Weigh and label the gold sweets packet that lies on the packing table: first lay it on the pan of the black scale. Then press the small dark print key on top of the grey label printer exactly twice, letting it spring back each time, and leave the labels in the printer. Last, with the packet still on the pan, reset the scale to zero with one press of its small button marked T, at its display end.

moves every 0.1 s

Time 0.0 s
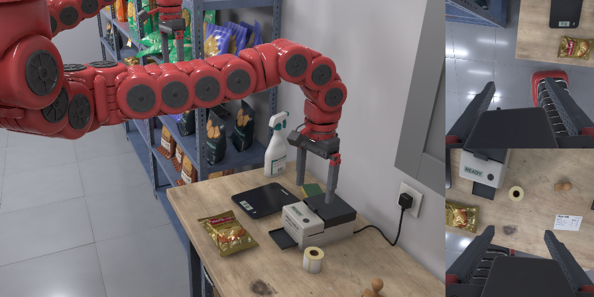C527 R554630451500600500557500418080e506556437 L465587558500600500557500418080e424525531

R499499499 L499499498
R499502499 L499501499
R499508499e502509500 L499507499e503507500
R499516498e502518500 L499516499e503516500
R499524498e502526500 L500524498e503525500
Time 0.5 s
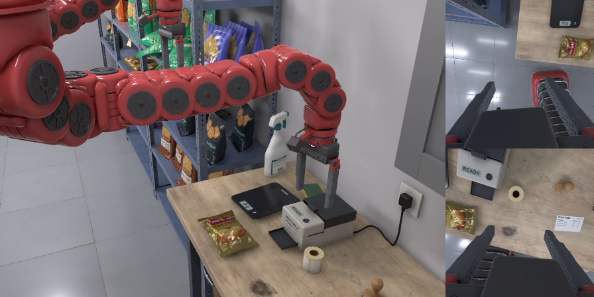C527 R554633451500600500557500418080e506559437 L465590558500600500557500418080e424528531

R499530499e502529500 L500529499e503529500
R499532499e502530500 L500531498e502530500
R499527499e502527500 L499527498e502526500
R499524498e502526500 L499524498e502525500
R499523498e502525500 L499523499e502524500
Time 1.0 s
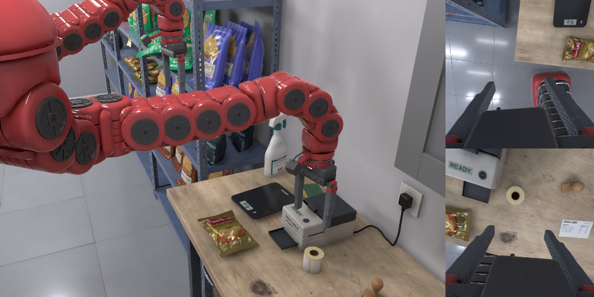C527 R554648451500600500557500418080e506572437 L465605558500600500557500418080e424541531

R499521499e502524500 L499520499e503523501
R499513499e502517501 L499513499e503516501
hold
hold
R499499499
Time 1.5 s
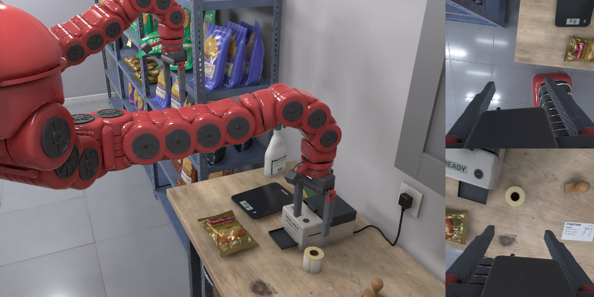C527 R554652451500600500557500418080e506578437 L465609558500600500557500418080e424548531

hold
hold
L506505498501500499500
L513513497502501497500e508515498
Re502502499 L523524495503502495500e511527495
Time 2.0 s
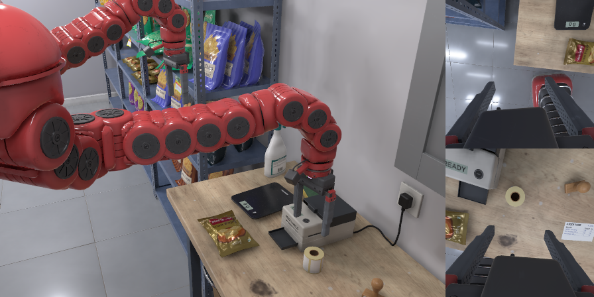C527 R554652451500600500557500418080e506578437 L468613558502600501556500417080e425549531

L531533493504502493500
L537539491505502492500
Re503500501 L537539490505502491500e513534487
Re503500501 L529532489504502493500e510531488
L521522491503502494500
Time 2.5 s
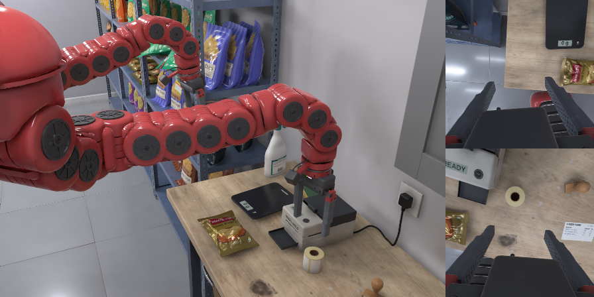C527 R554652451500600500557500418080e506579437 L483629554513599507554499416080e430564526

Re502500501 L515516492503502495500e506519491
L513514493503501496500e509529488
L513514492503501496500e514538483
L515517491502501496500e519544476
L515519489502501496500e524544470
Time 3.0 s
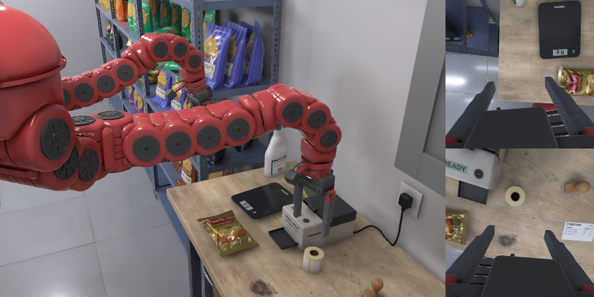C527 R554652451500600500557500418080e506579437 L490637551520598510551498414080e435578519

L514522487503501496500e523540467
L515522485503501495500e521535466
L518526481504501494500e522536459
L522532474505502493500e525541448
L524538467506502492500e526547440
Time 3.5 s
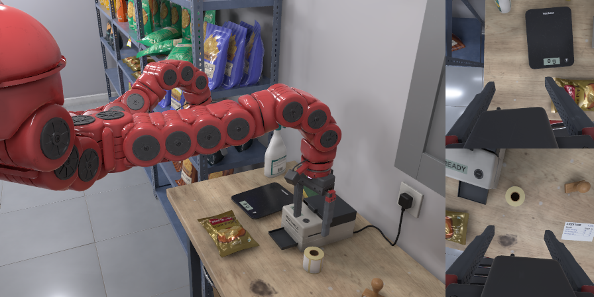C527 R554652451500600500557500418080e506579437 L498648544528595513550497413080e445595501

L522539462506503491500e520549438
Re503501501 L518538459506502491500e511549439
Re503501501 L515534456507503490500e502544440
L512530453507503490500e495536440
L509529450507503490500e488532438
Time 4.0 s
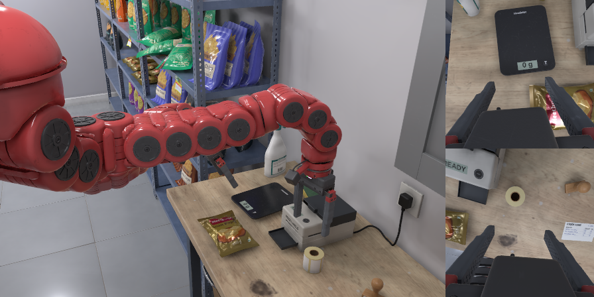C527 R554652451500600500557500418080e506579437 L506667523544588520545498411080e449616472

L504526449506503491500e481533441
L500523449507502490500
L497519448506503490500
L493517449505502490500e467525448
L493512459505502492500
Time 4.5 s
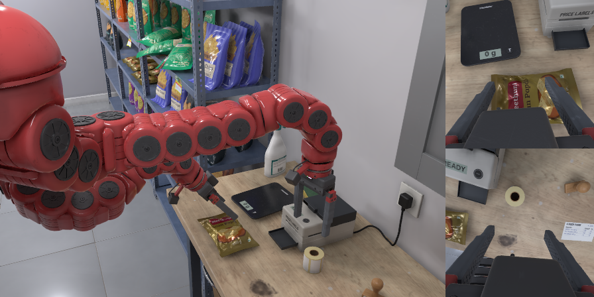C527 R554653450500600500557500418080e506579437 L506677499558578525541499409080e437628445

L494508470504501494500
L496504482502501496500
hold
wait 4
L499499499
L499498499
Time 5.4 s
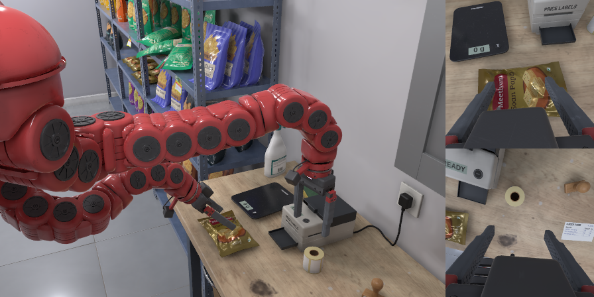C527 R554653450500600500557500418080e506579437 L505679493562574526539500408080e431632436

hold
hold
hold
L499506499
L499513499
L499520499
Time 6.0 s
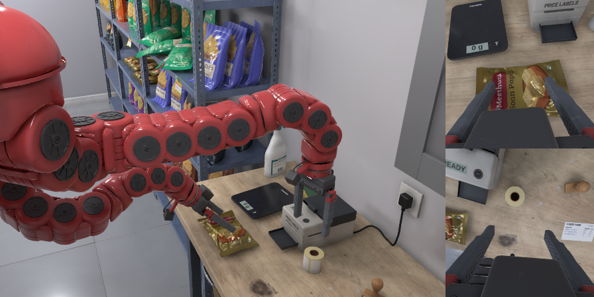C527 R554653451500600500557500418080e506579437 L505682493562574526539500408080e430633436

L499522499
L499521499
L499517500501500500460
L499512500500500500490
L499508499500500500490
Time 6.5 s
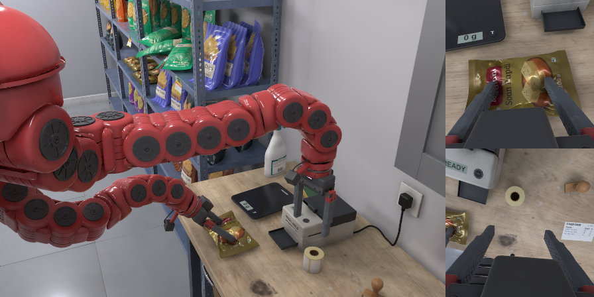C527 R554652450500600500557500418080e506579437 L504690493562574527540500408072e428638437

L499504499500501501490
L500502499500501501490
L500501500500500501490
L500501499500500500490
L500500499500500500490
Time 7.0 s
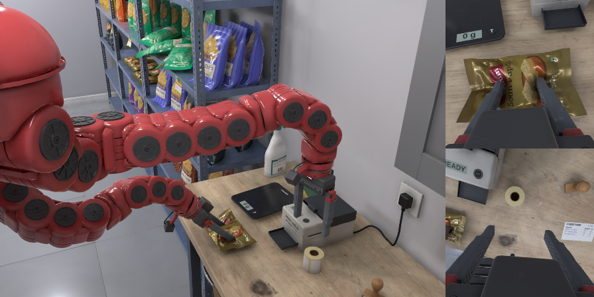C527 R554653450500600500557500418080e507579437 L504690493562574527539500408052e428638438

L500500499500500500490
L500500500500500500490
L500500500500500500490
L500500499500501500490
L500500499500501501490
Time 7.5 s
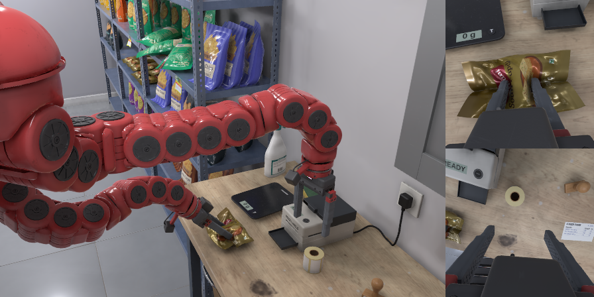C527 R554653450500600500557500418080e506579437 L504690493562574527539500408031e428638438

L500500499500500501490
L500500500500500500490
hold
L500499500500500500494
L500499499
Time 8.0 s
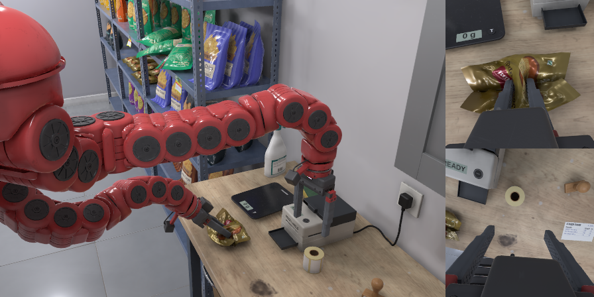C527 R554652450500600500557500418080e506579437 L504690493562574527540500408021e428638438

hold
hold
L500500499500500500493
L500499499
L500499500500501500493
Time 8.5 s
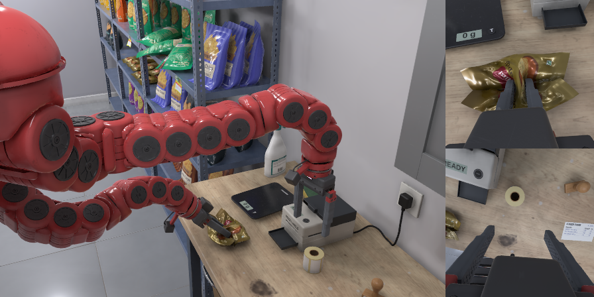C527 R554652450500600500557500418080e506579437 L504690493562574527540500408015e428638437

hold
hold
L500498499500500500495
L500497499500500500495
L501492500
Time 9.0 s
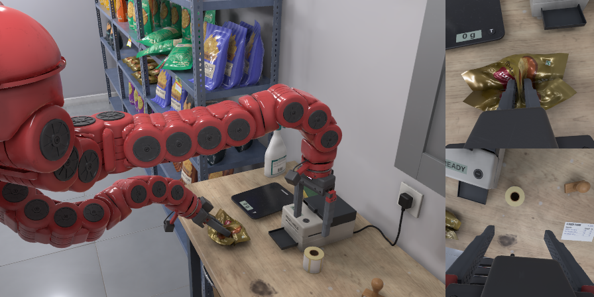C527 R554653451500600500557500418080e506579437 L504690493562574526539500408013e428638438

L502484502500500500495
L503472504500499500500
L504462505
L504461506
L503468504500500500497
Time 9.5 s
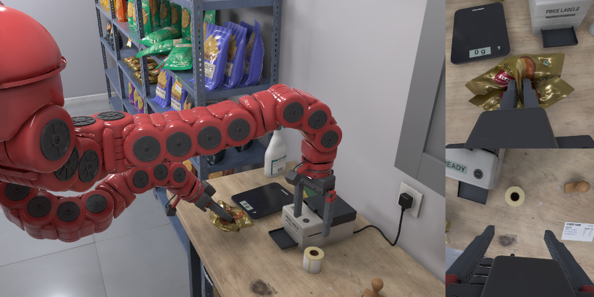C527 R554653450500600500557500418080e506579437 L506677495561575527540500408009e432632438

L501478503500499500497
L500488502500499499497
hold
L499499499500500500497
hold
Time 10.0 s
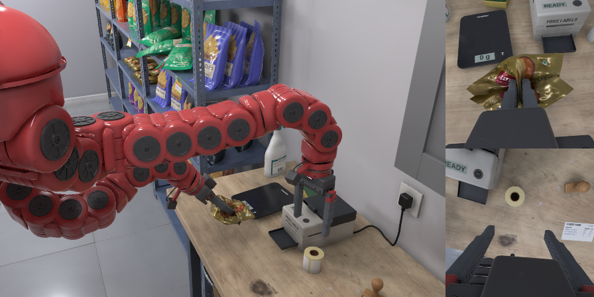C527 R554653451500600500557500418080e506579437 L507673496561574527541500409008e433630438

hold
hold
L499498500500500499497
hold
hold
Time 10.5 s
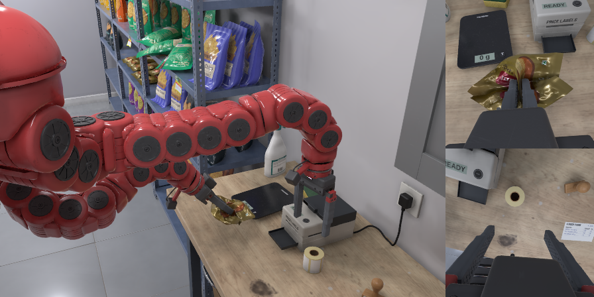C527 R554653451500600500557500418080e506579437 L507673495561574527541500409007e433630438

hold
hold
hold
hold
hold
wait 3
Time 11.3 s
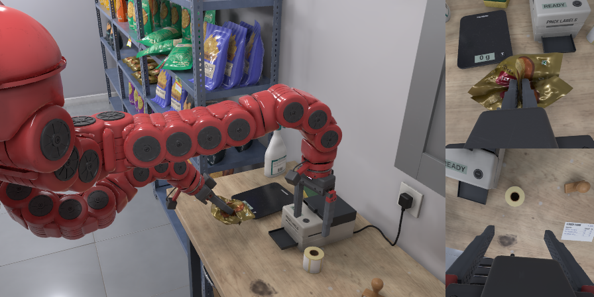C527 R554653451500600500557500418080e506579437 L507673495561574527541500409007e433630438

hold
hold
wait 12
L502498507
L505498516
L510497530501499500500e516498527
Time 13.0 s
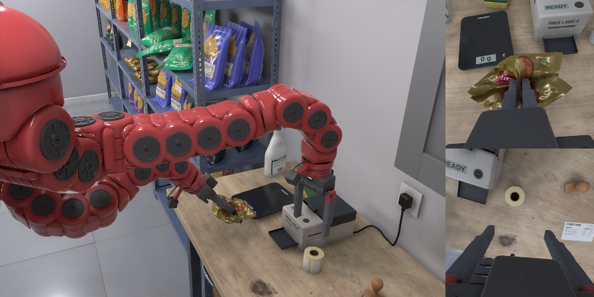C527 R554652450500600500557500418080e506579437 L508673498561574527540500409007e435630441

L514497540500497500500
L520496546500497500500
L525496548500497499500
L531497545500498499500
L536496542500497499500
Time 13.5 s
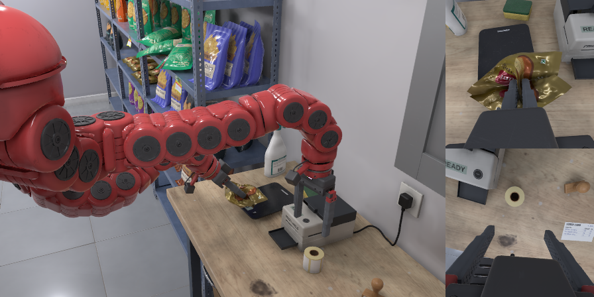C527 R554653450500600500557500418080e506579437 L516673516560574530544500410007e444629460

L540497538
L542497535501498499500
L539504531
R499499501501500499460 L534510526500499499500
R500502507502500497460 L523518519500499499500
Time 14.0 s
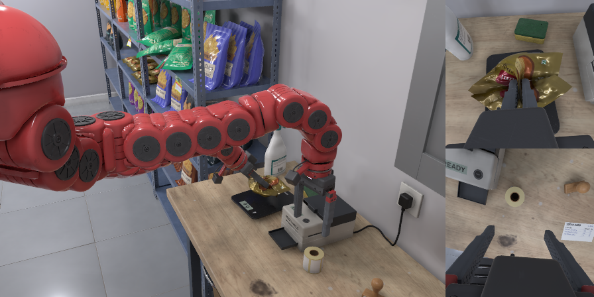C527 R554653451501600500557500418080e506579436 L537676534558575532547501412007e453623486

R502506516505499494460 L513522511
R504510528508499490500e485504508 L505522504
R506513536511498486500 L501518500499500499508
R505515542512498483500 L500509499
R507515542512498482460 L499501499500500499508
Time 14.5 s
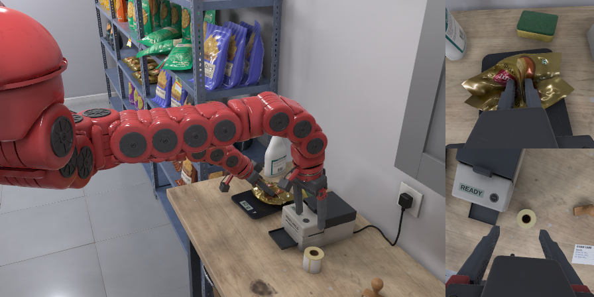C527 R557658464516598513559501419056e498581440 L540685537558574532548500412015e456622494

R507515539511499483460e483499512 L499496498e501499500
R507513536511499484460e490490510 L499493498500500500504
R503511533510498487470 L500488499
R502508527508498489500 L500484499
R502504517505499492500 L500477499
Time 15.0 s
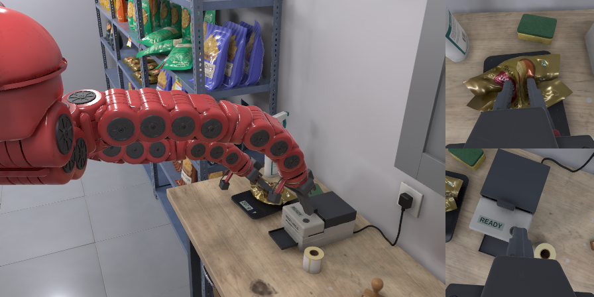C527 R560664481536589529561501421000e493580444 L540682537559574532548500412023e455622493

R501502508 L500470499
L499468500
L500472499
L499481499
L499490499
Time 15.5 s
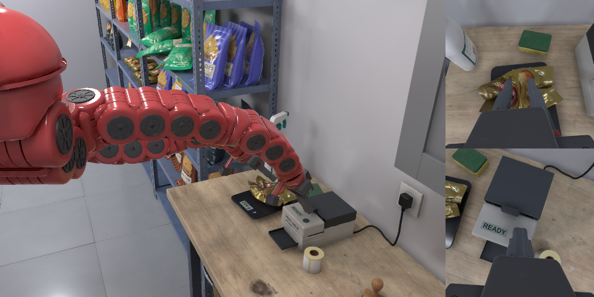C527 R560665483539587530561500421000e492581445 L540670537559574532548500412023e456618491

hold
hold
hold
hold
hold
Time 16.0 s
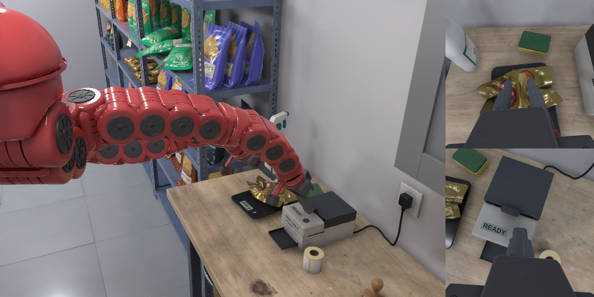C527 R560665483539587530561500421000e492581445 L540669537559574532548500412023e456618490

R499497499
hold
hold
hold
R499503499
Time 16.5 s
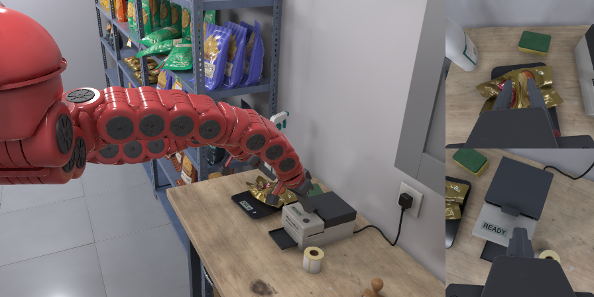C527 R560665483539587530561500421000e492580445 L540669537559574532548500412023e456618490

R499508499
R499512498
R499512498
R498511499
R498510499
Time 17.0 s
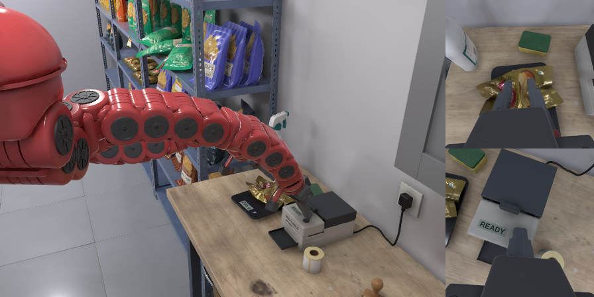C527 R560670483539587530561500421000e494583445 L540669537559574532548500412023e456618490

R499509499
R499507499
R499506499
L501500500
R499500499
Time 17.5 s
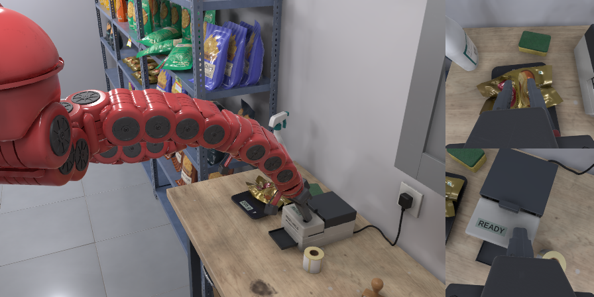C527 R560671483540586531561500421000e495584445 L540669537559574532548500412023e456618491

R499494499
R499488499
R499485499
R498488499
hold
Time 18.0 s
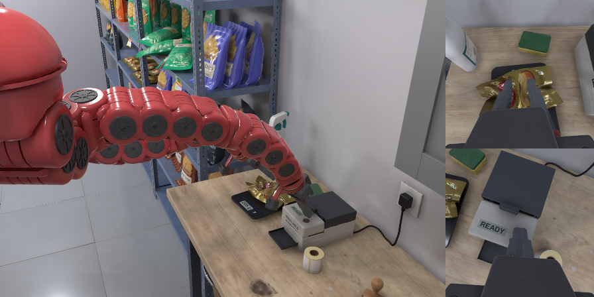C527 R560668482539587530561500421000e493581444 L540669537559574532548500412023e456618490

R499501500
R500507500 L499499498500500500477
R500510499 L496499492
R499511499 L491500484500500501500
R499509498 L485500475499500502500
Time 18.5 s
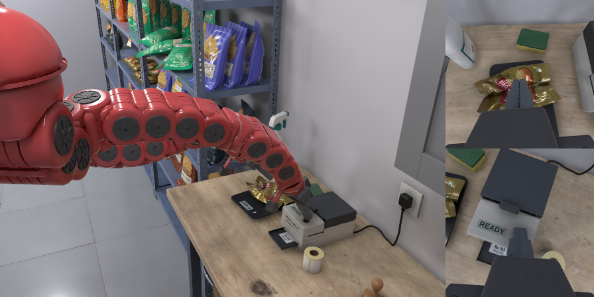C527 R560670483539587530561500421000e494583445 L539670535558575532548500412000e455620487

R499507499 L481501468499500502500
R499506499 L479506465499500503500
L480512467499500503500
R498500499 L484520472499500503500
R498494499 L487525479499499503500
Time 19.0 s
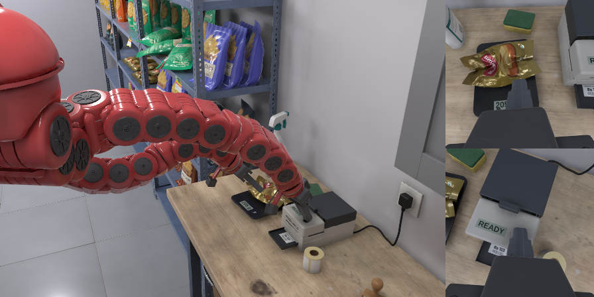C527 R560671483540586531561500421000e495583445 L530673520556577530548500412000e451626470

R498488499 L491525485
R499483499 L493519491
R499482499 L496511495
R499485499
R499490500
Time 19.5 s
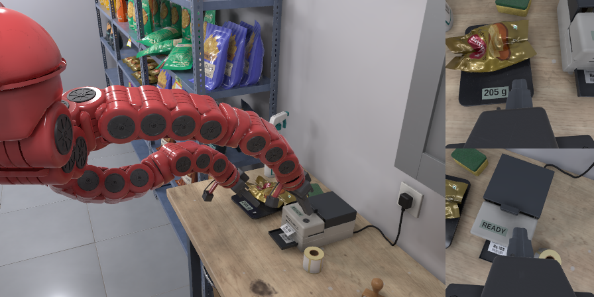C527 R560665482539587530561500421000e493580444 L527682516554579530548500412000e449630466

hold
L499499499
hold
hold
L500503500
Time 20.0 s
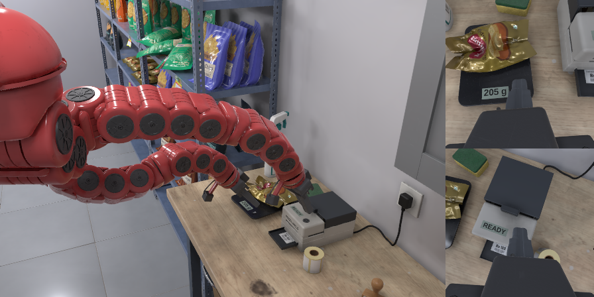C527 R560665482539587530561500421000e492580444 L527682516554579530548500412000e449630466

L500509500
L499512500
L498512500
L498512501
L499512501
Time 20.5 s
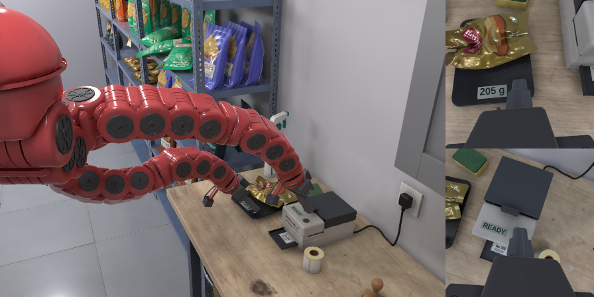C527 R560664482539587530561500421000e492580444 L527687516554579530548500412000e448633467

L499512500
L499511499
L499512499
L499510499
L499502499
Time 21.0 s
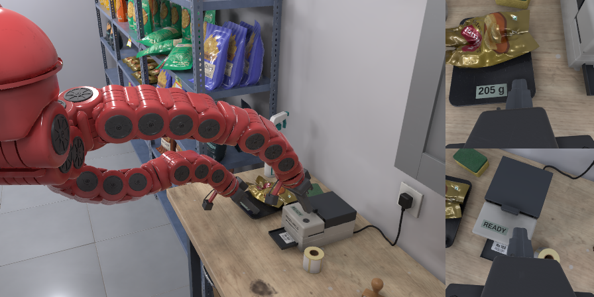C527 R560664482539587531561500421000e493580445 L527689516555577531549500413000e448634468

R501499500 L499494499
R499492499e504487497 L500487499
R497483498500500500540e509477495 L499480498500501501540
R494474493497499504540e510468494 L493472495500500500540
R491471486494499509540e507473497 L486468492500500500540
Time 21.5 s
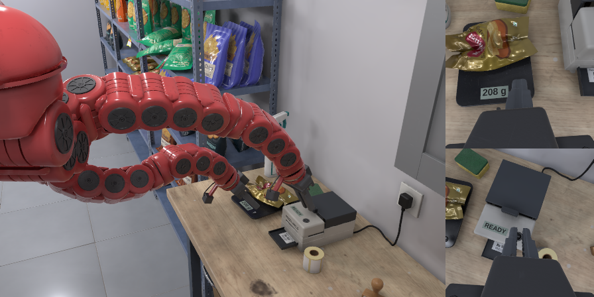C527 R560661482539587530561500421008e494573443 L527684516554579530548500412000e449631466

R491469479491500512540e503483503 L482467490500500500540
R490471478490501513540e501495508 L481468490500500500540
R491476482491500511537e501501508 L484475491500500500540
R492483488493499508500e505502506 L487483492500500501532
R494490494496499505500e505502504 Le501494494
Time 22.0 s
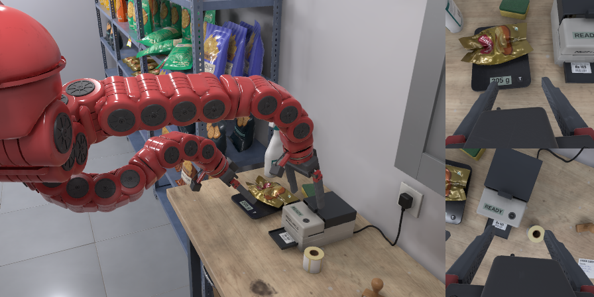C527 R556648473523596518561500421080e495569444 L519670512554579529548500412076e447627457

R496496498498500503500 L497495498
hold
hold
hold
hold
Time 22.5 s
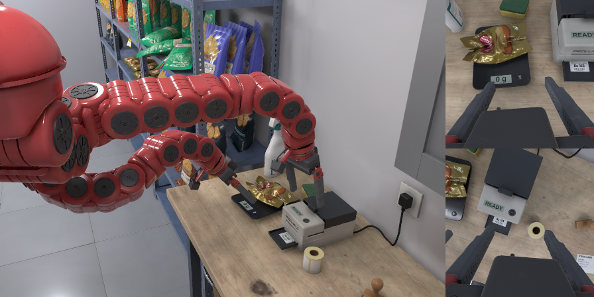C527 R555648473521597516561500421080e495569445 L519670511554579530548500412080e447625456

hold
hold
hold
hold
hold
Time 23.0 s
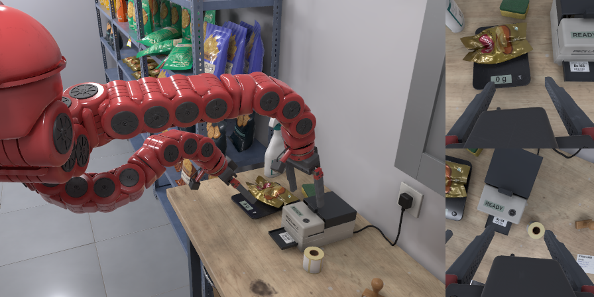C527 R555648473521597516561500421080e495569445 L519670511554579530548500412080e447625456

done
